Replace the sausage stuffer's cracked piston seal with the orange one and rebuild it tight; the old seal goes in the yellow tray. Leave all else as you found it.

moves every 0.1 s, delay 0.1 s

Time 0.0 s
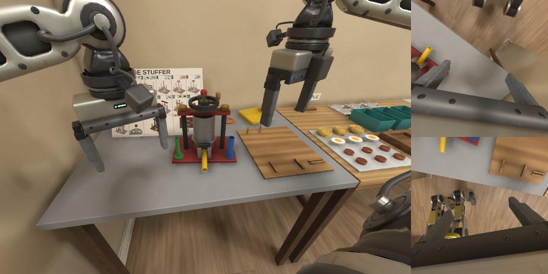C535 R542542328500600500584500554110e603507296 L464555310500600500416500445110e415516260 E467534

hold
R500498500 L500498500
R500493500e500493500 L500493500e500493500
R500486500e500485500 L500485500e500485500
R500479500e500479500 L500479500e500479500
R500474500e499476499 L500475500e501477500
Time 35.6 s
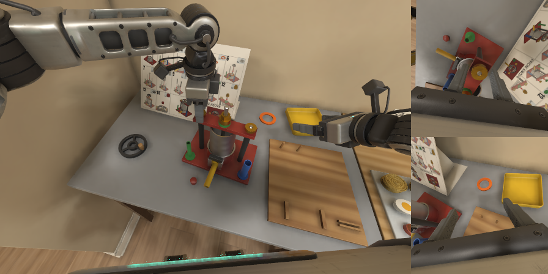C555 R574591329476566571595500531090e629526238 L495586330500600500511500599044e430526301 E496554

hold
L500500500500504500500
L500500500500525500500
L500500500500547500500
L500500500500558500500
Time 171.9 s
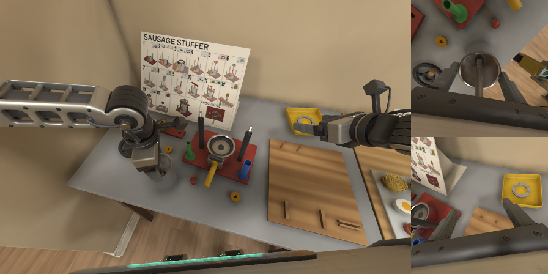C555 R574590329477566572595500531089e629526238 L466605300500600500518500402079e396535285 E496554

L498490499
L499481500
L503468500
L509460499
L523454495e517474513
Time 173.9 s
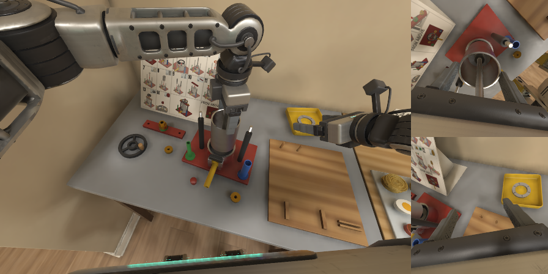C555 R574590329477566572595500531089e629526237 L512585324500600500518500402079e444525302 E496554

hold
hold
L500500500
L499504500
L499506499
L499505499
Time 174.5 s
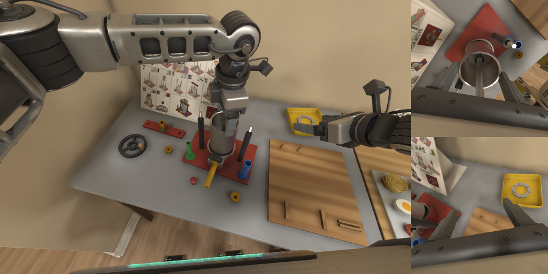C555 R574590329477566572595500531089e629526237 L512587324500600500518500402079e443527302 E496554

L500503500
L501502500
L501503500
L500504499
L500505500
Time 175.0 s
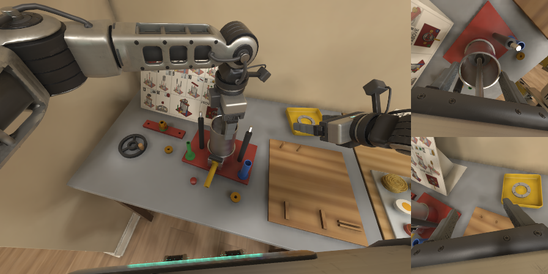C555 R574590329477566572595500531089e629526237 L512591324500600500518500402079e444529302 E496554

L500504500
L499507499500500501500
L498509499
L498512500
L498514500
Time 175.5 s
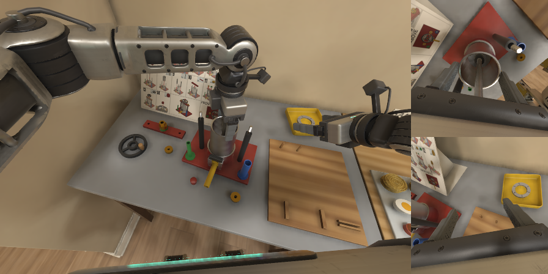C555 R574590329477566572595500531089e629526238 L512592324500600500518500402079e444530303 E496554

hold
hold
hold
L499506499
L499504499500499501521
L499502499
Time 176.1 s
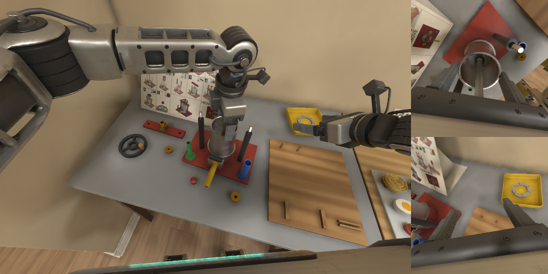C555 R574590329477566572595500531089e629526238 L512592324499600500517501402081e444529302 E496554

hold
hold
L500499500
L500493500
L500484500
L499471500
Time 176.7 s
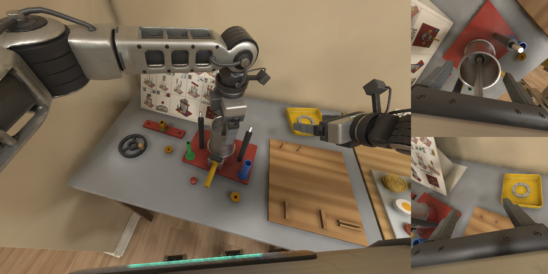C555 R574590329477566572595500531089e629526238 L512591324499600500518501402100e444529302 E496554

L500461500
L500457500
L499459500
L493471504499501500500
L484486509499503500500
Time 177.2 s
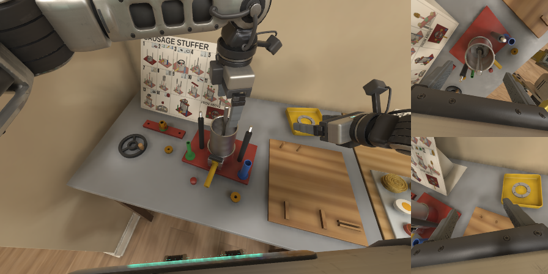C555 R574590329477566572595500531089e629526238 L512572324499600501518501402100e444519302 E496554

L472504516500505500500
L461518521500507500460
L454528525500510500460
L452532526500512500463
L452534526500513500500
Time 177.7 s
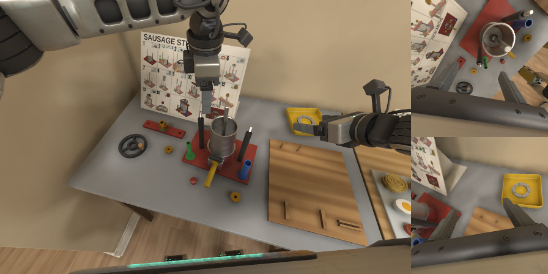C555 R574590329477566572595500531089e629526238 L496575333499600500507500400064e431522301 E496554

L452533526500514500500
L451533526500514500500
L452534526500514500500
L456539525500513500500
L461543522500512500500
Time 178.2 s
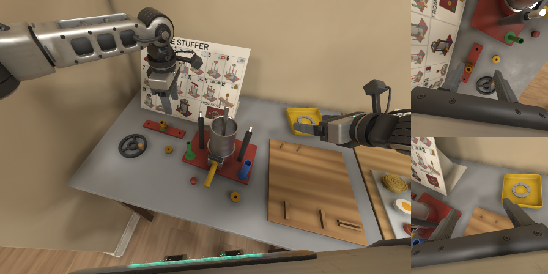C555 R574590329477566572595500531089e629526238 L469593346500600500482500402057e417531297 E496554

L471547516500510500500
L482547510501508500500
L492537504
L498523501
L500510500
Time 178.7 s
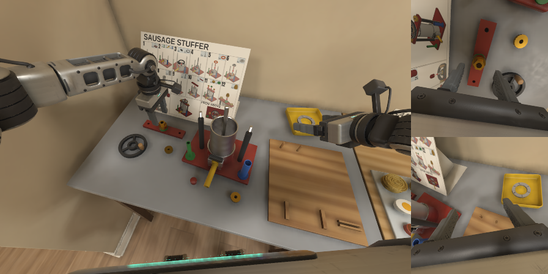C555 R574590329477566572595500531089e629526238 L456616354500600500466500406057e417543296 E496554

L501503500
hold
hold
L500507500
L500516500
L500525500499501501500
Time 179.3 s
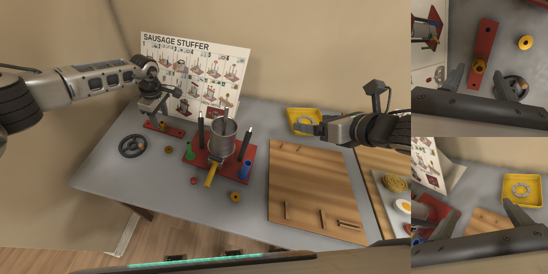C555 R574590329477566572595500531089e629526238 L456620354500600501467501406057e418544296 E496554

L501529500
L500524500500500500500
L499515500
L500507501
L501503500500500500460
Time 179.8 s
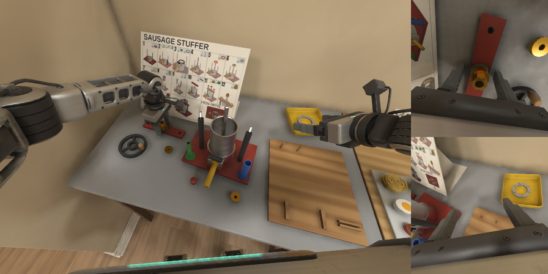C555 R574590329477566572595500531089e629526238 L455632354500600500466500406057e422551296 E496554

L500500500500500500460
L500499500500500500460
L500499500500500500490
L500498500501500500490
L500494500501500500490
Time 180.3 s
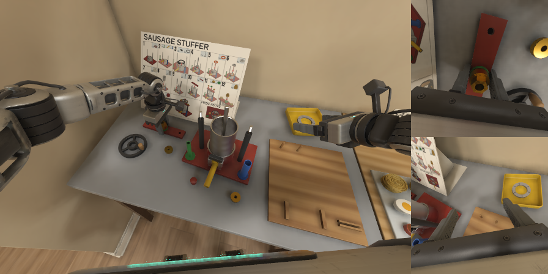C555 R574590329477566572595500531089e629526238 L456633354500600500466500406036e423551296 E496554

L500486501500500500500
L503473501
L508461501
L519451502
L530447503
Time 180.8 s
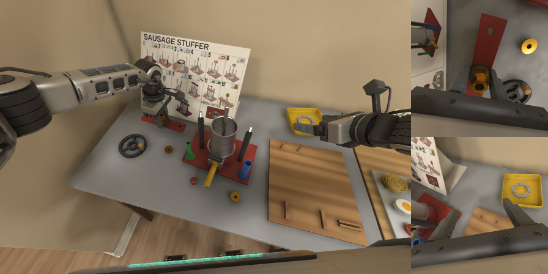C555 R574590329477566572595500531089e629526238 L458620354500600500466500406036e420546296 E496554

L541449504
L545453504500501500500
L548456502
L548457499
L547456491
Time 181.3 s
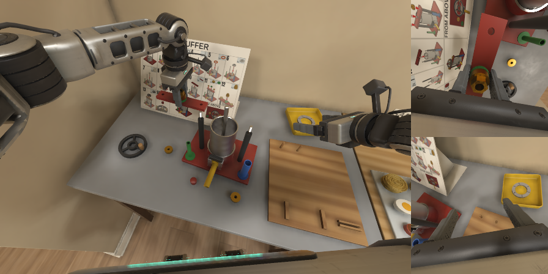C555 R574590329477566572595500531089e629526238 L483592356500600500465500406036e436532302 E496554

L543455484
L538455474500501500500
L533456467e509475499
L528458460e503475498
L525462456e501477497
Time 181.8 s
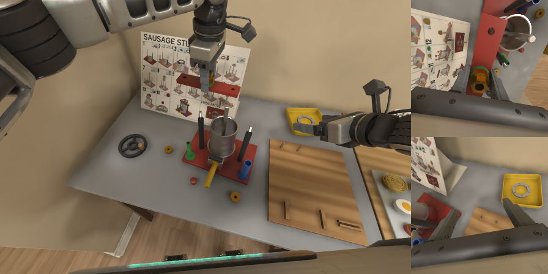C555 R574590329477566572595500531089e629526238 L502571344499600500464500407036e443522302 E496554

L521472457
L518484462
L513503473
L508518484
L503522493
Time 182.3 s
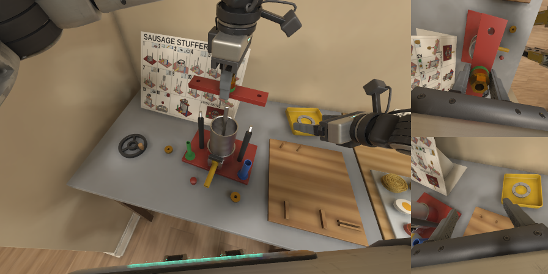C555 R574590329477566572595500531089e629526238 L512564324499600500464500407036e444516301 E496554

L501517498
L500509500
L500503500500501500500
hold
hold
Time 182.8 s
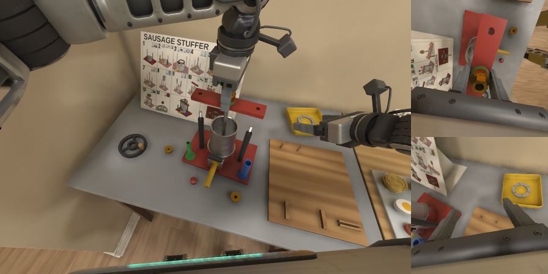C555 R574590329477566572595500531089e629526237 L512569324499600500464500407036e444518302 E496554

L500502500
L500505500
L500508500
L500510500
L500510500
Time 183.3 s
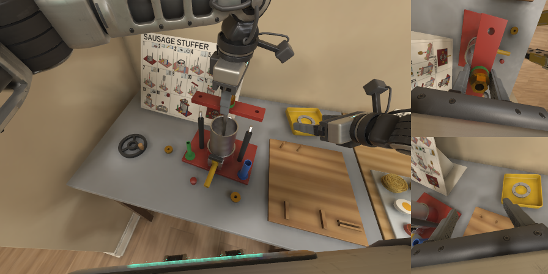C555 R574590329477566572595500531089e629526237 L512572324499600500463500407036e444519302 E496554

L500510500
L500510500
L500511500
L500511500
L500512500
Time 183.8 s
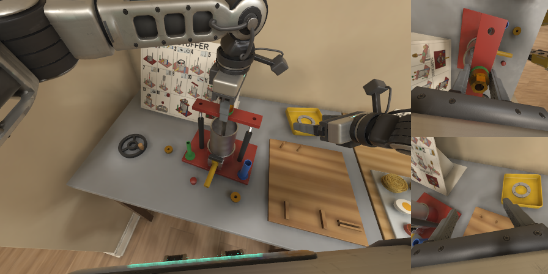C555 R574590329477566572595500531089e629526238 L512579324499600500463500407036e444523302 E496554

L500511499
L500508500
L500507500
L500508500
L500511500
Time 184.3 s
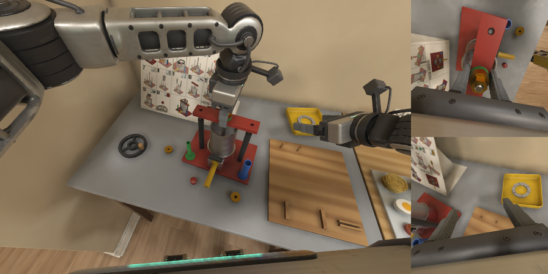C555 R574590329477566572595500531089e629526238 L512584324499600500464500407036e444526302 E496554

L500513500
L500511500
L500508500
hold
hold
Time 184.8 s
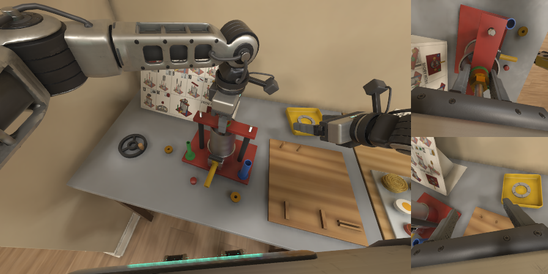C555 R574590329477566572595500531089e629526238 L512590324500600500464500407036e444529302 E496554

hold
L500499500
hold
hold
hold
L500500500500500500522
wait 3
L500498500
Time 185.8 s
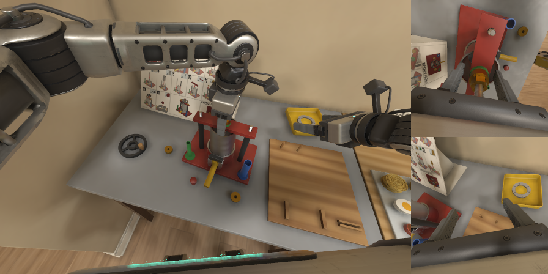C555 R574590329477566572595500531089e629526238 L512590324500600500463500407058e444529302 E496554

L500492500
L500482500
L500469500
L500459499500499500500
L500455499500498500500
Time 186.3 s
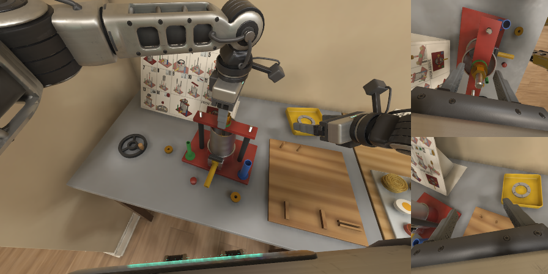C555 R574590329477566572595500531089e629526238 L512580324500600500464500407058e444525302 E496554

L501458497500497500500
L502467492500495500500
L504482485500492500500
L506502477500489500500
L508521469500486500490
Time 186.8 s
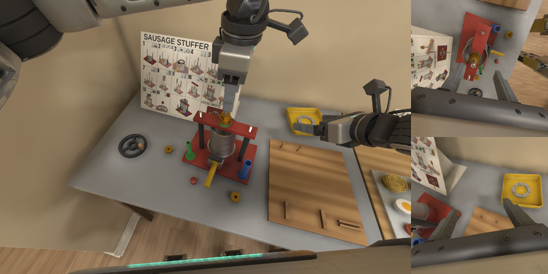C555 R574590329477566572595500531089e629526238 L513563319500600500473500404058e444515301 E496554

L509537463500480500500
L510544460500476500500
L510546459500473500500
L510548460500471499500
L509550463500471499500
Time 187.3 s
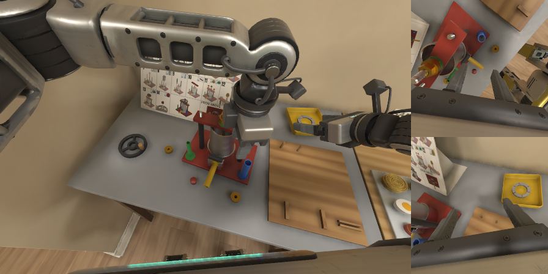C555 R574590329477566572595500531089e629526238 L519584299499600500514501401048e447522302 E496554

L507553469500472500500
L505557478500474500500
L503559486500477499500
L502556492500482499500
L501547496500487500500
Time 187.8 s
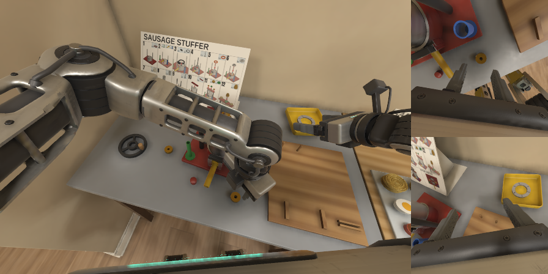C555 R574590329477566572595500531089e629526238 L522614286500600500558500418048e454538301 E496554

L500533499
L500519500500498500500
L500508501
hold
hold
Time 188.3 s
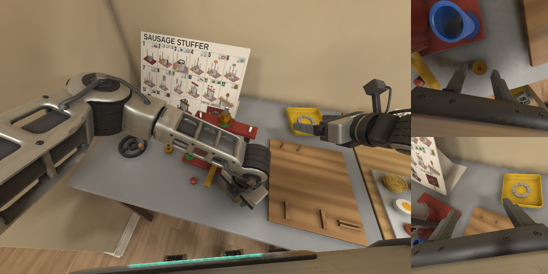C555 R574590329477566572595500531089e629526238 L522627285499600500565500424048e456547299 E496554

hold
L500506499
L499512499
L499514499500500499500
L500511500
L500506500
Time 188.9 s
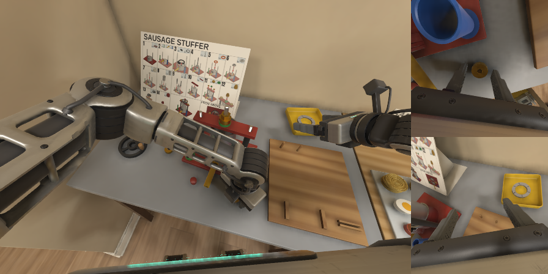C555 R574590329477566572595500531089e629526238 L522631285500600500564500424048e456549298 E496554

L500502499500500500460
L500501500500500500460
L500501500500500500470
hold
L500500500
L500495500
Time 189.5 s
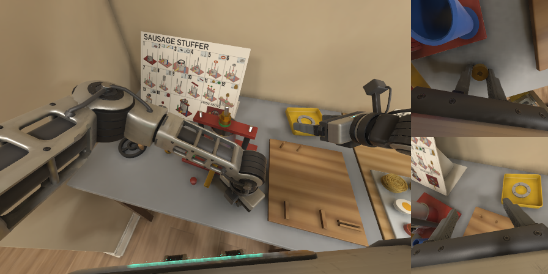C555 R574590329477566572595500531089e629526238 L522632285500600500565500424029e456550298 E496554

L500489500500499500500
L500477501500493500500
L501466503500485500500
L502456508500474500500
L503452512500465500500
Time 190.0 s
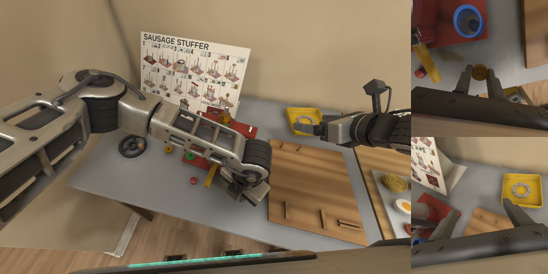C555 R574590329477566572595500531089e629526238 L522621286501600500576500435029e454546300 E496554

L504454516500461500500
L504459519500459500500
L504463521499459500500
L505465521500459500500
L505466521500459500500e504482501
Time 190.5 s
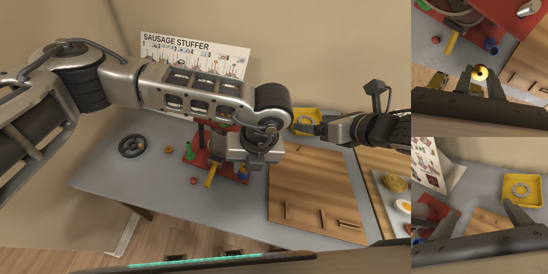C555 R574590329477566572595500531089e629526238 L524598296500600500600500503029e452537302 E496554

L505466521500459500500e503480501
L505466522500459500500
L505466522500460500500
L505465523500462500500
L505467523500465500500
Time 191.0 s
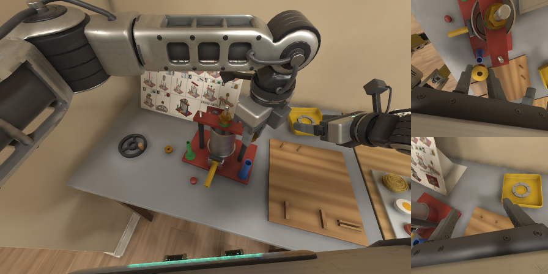C555 R574590329477566572595500531089e629526238 L527577309500600500566500575029e455525302 E496554

L505476521500473500500
L504490518501480500500
L503508513501484500500
L502521508500486500500
L501523503500491500500
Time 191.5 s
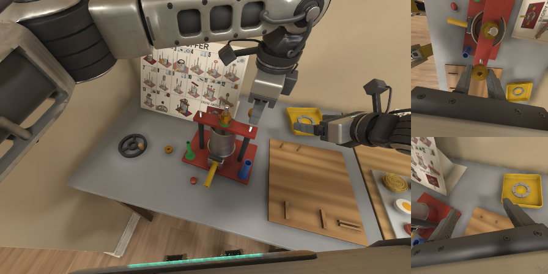C555 R574590329477566572595500531089e629526238 L528574317500600500534500594029e458522301 E496554

L500518501
L500509500
L500503500
hold
hold
L500502500
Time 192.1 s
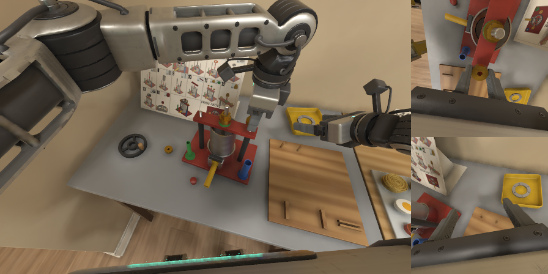C555 R574590329477566572595500531089e629526238 L529580317500600500529500596029e459526301 E496554

L500505500
L500508500
L500509500
L500510500
L500513500
